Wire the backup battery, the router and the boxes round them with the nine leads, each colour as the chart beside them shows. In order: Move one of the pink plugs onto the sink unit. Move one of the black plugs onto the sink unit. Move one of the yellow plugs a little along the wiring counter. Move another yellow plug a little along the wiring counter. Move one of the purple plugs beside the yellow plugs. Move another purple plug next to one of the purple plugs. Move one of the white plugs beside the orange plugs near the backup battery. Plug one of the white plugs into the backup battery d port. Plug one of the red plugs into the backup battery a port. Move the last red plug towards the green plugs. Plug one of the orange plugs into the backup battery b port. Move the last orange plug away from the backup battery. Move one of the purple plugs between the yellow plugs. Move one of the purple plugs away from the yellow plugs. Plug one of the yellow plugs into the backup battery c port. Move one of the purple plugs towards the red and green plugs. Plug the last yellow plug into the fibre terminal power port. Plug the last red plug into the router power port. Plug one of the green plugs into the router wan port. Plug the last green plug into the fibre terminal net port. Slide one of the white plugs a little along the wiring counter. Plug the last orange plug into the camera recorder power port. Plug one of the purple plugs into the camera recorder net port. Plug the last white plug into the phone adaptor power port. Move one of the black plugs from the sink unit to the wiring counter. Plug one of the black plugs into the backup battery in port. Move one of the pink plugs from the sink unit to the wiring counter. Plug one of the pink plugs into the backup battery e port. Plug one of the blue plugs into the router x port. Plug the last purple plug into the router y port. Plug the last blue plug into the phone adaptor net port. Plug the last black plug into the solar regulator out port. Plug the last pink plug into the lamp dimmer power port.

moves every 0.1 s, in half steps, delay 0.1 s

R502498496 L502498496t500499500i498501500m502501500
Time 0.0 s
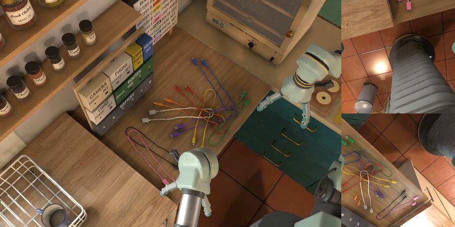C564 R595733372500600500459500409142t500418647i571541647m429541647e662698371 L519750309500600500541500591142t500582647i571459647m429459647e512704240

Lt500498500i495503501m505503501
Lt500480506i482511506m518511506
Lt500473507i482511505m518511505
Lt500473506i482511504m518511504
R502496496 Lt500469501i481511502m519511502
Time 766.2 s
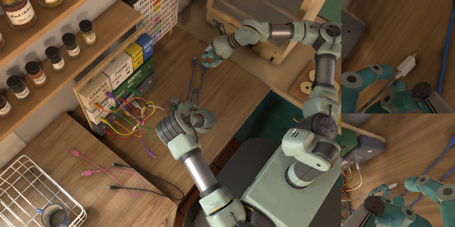C564 R539784455436576504576564494028t500529602i517509647m484509647e647737444 L512826423458564564589516543024t500472602i513492647m486492646e508734351

hold
L504498499
L506496500
L510496502e498514501
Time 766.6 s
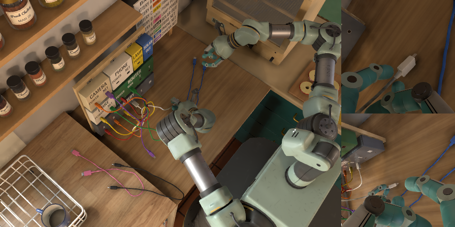C564 R539784455436576504576564494028t500529602i517509647m484509647e647737444 L512826423458564564589516543024t500472602i513492647m486492646e508734351

L507496502e498512501
L506498500e493514498
hold
hold
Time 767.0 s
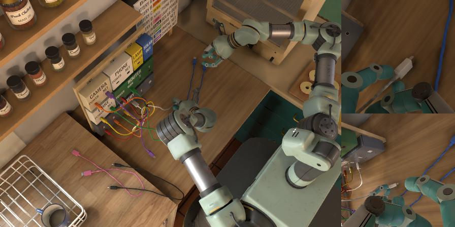C564 R539784455436576504576564494028t500529602i517509647m484509647e647737444 L513826424458564564589516543024t500472602i513492647m486492646e507736351

hold
Li491506498m508504499
Li488507494m512507495
Li488507494m512507494
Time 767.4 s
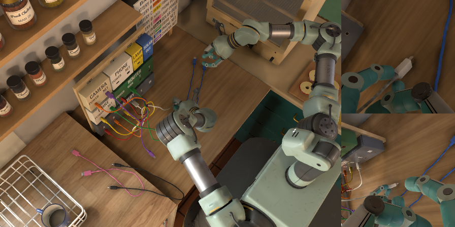C564 R539784455436576504576564494028t500529602i517509647m484509647e647737444 L513826424458564564589516543015t500472602i508496645m491495646e507736351

L500496497i492505495m509505494
Li487506491m514506490
Li485504490
Lt500500498i483502490
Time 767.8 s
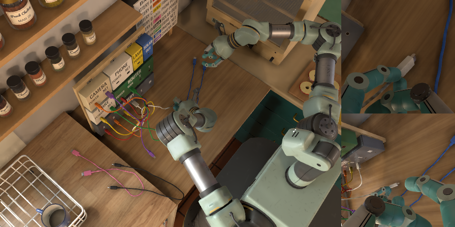C564 R539784455436576504576564494028t500529602i517509647m484509647e647737444 L513826424458564564589516543013t500472602i506501642m492499644e507736351

Lt500501497i482498490
Li482498490
Li488497495m514504492
Li494498498
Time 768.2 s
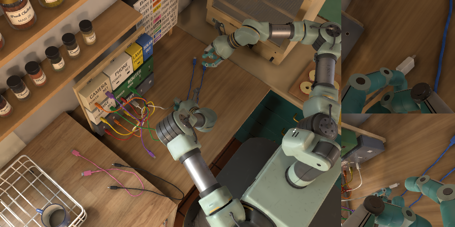C564 R539784455436576504576564494028t500529602i517509647m484509647e647737444 L513826424458564564589516543009t500473599i502501640m492499644e507736351

Lt500500501i496499499
Lt500499501i497499499
Lt500499502m514504492
Lt500499502
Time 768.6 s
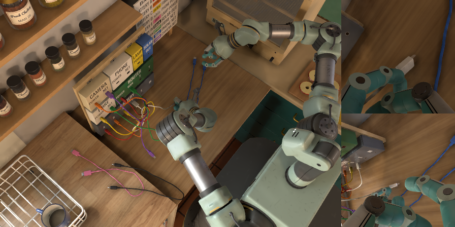C564 R539784455436576504576564494028t500529602i517509647m484509647e647737444 L513826424458564564589516543010t500472601i504502641m494499643e507736351

Li495498499
Lt500501499
Lt500501497i507491505m498496501
Lt500501498m495495503
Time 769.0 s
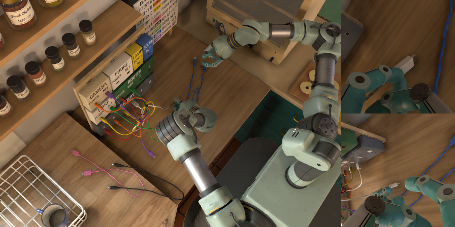C564 R539784455436576504576564494028t500529602i517509647m484509647e647737444 L513826424458564564589516543011t500472601i507501643m495498643e507736351

Li505492504m494495504
Lm495497503
hold
Lt500499501
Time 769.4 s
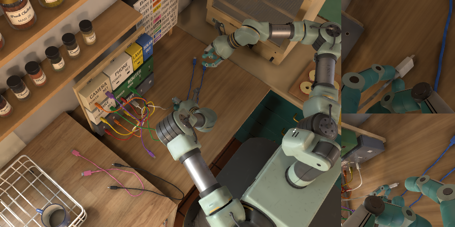C564 R539784455436576504576564494028t500529602i517509647m484509647e647737444 L513826424458564564589516543019t500473600i511494647m489494646e507736351

Lt500499502
Lt500499502
hold
Lt500501498
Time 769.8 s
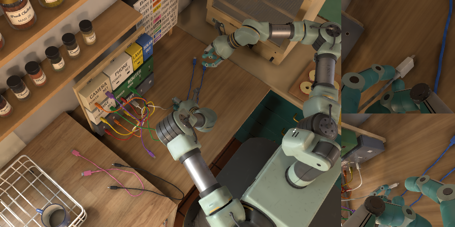C564 R539784455436576504576564494028t500529602i517509647m484509647e647737444 L513826424458564564589516543020t500472602i512493647m489494647e507736351

hold
hold
hold
hold
L500498500t500500501
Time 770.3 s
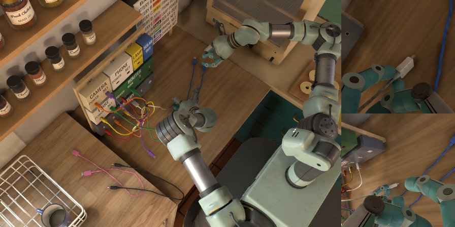C564 R539784455436576504576564494028t500529602i517509647m484509647e647737444 L513826424458564564589516543020t500473600i512493647m489494647e507736351

L498500501t500499501
Lt500499502
Lt500499502
hold
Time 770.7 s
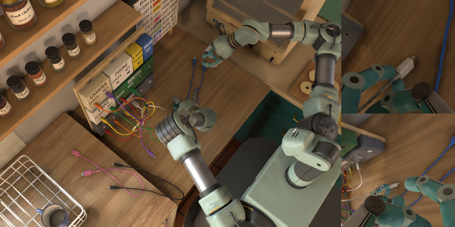C564 R539784455436576504576564494028t500529602i517509647m484509647e647737444 L513826424458564564589516543020t500472602i512493647m489494647e507736351

Lt500501498
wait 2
Li499501500m501500500
hold
Lt500500501
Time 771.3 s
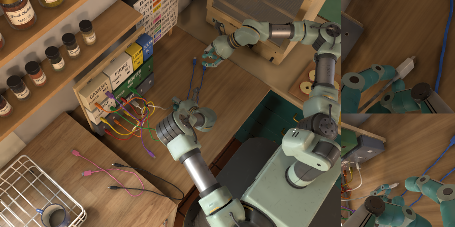C564 R539784455436576504576564494028t500529602i517509647m484509647e647737444 L513827424458564564589516543019t500473600i511494647m489494647e507736351

Lt500499501
Lt500499502i499500500
Lt500499502
hold
Lt500501498
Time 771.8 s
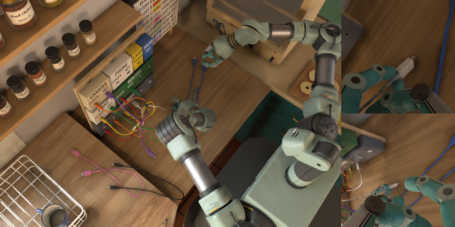C564 R539784455436576504576564494028t500529602i517509647m484509647e647737444 L513827424458564564589516543019t500472601i511494647m489494647e507736351

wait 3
Li503498500m497499500
Lt500500501
Lt500499501
Lt500499502
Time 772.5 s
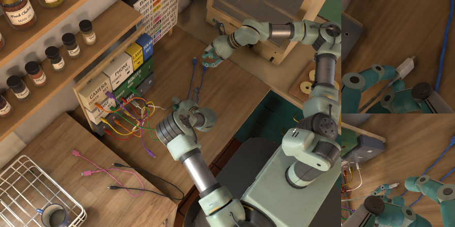C564 R539784455436576504576564494028t500529602i517509647m484509647e647737444 L513827424458564564589516543022t500473600i513493647m487493647e507736351

Lt500499502
hold
hold
hold
hold
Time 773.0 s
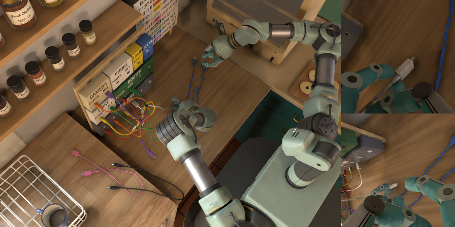C564 R539784455436576504576564494028t500529602i517509647m484509647e647737444 L513827424458564564589516543024t500471602i513492647m487493647e507736351

L500498500
L498500501
hold
hold
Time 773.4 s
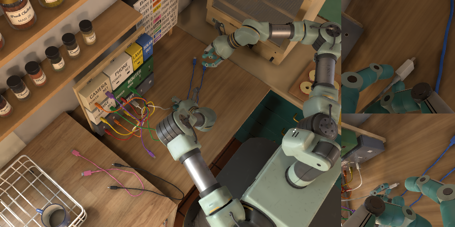C564 R539784455436576504576564494028t500529602i517509647m484509647e647737444 L513827425458564564589516543024t500471602i513492647m487493647e507737351

hold
hold
hold
Li492505498m510505497
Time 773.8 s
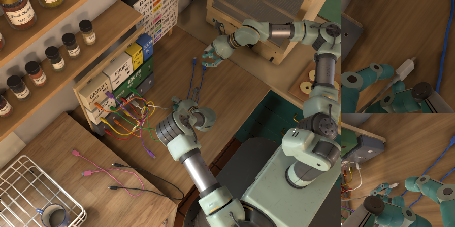C564 R539784455436576504576564494028t500529602i517509647m484509647e647737444 L513827425458564564589516543024t500471602i513492647m487493647e507737351

Li487507494m513507494
Li487507494m513507494
Li488507492m511506493
Li493504495m507503496
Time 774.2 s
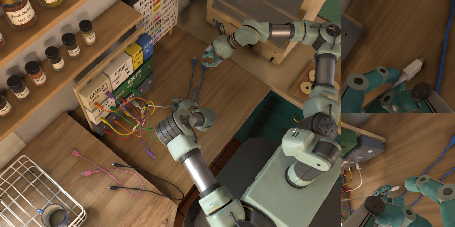C564 R539784455436576504576564494028t500529602i517509647m484509647e647737444 L513827425458564564589516543010t500471602i506499644m495499643e507737351

Li493502496m506502497
Lt500501498i493501497m506500497
Lt500501497
hold
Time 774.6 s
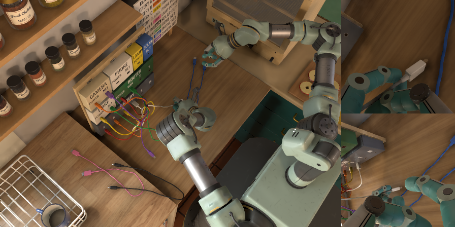C564 R539784455436576504576564494028t500529602i517509647m484509647e647737444 L513827425458564564589516543010t500472601i506500643m495500643e507737351

hold
hold
Lt500500501
Li508492502m491492503
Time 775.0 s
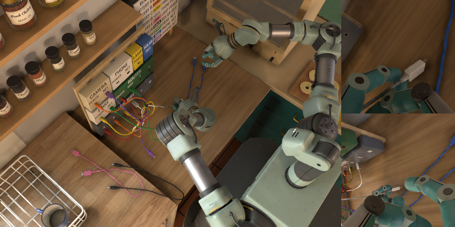C564 R539784455436576504576564494028t500529602i517509647m484509647e647737444 L513827425458564564589516543010t500472600i506500644m494500643e507737351

Lt500499502
Lt500499502i509493502m491492503
Li507496502m494496502
Lt500501498
